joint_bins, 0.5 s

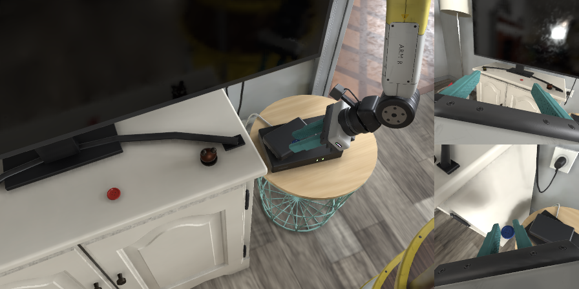R joints 79 62 -2 128 142 57 -16, 284 -554 652, 58 -36 -73, -53 -85 0, 28. L joints 17 47 0 141 111 82 -21, 528 17 950, 59 -80 -7, -80 -58 -14, 110. Camera 595 -47 1467, -12 -56 -82, -96 27 -4

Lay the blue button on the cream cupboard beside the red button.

107 71 142 148 123 91 145 47 128 128 128 128 128 128 128 255
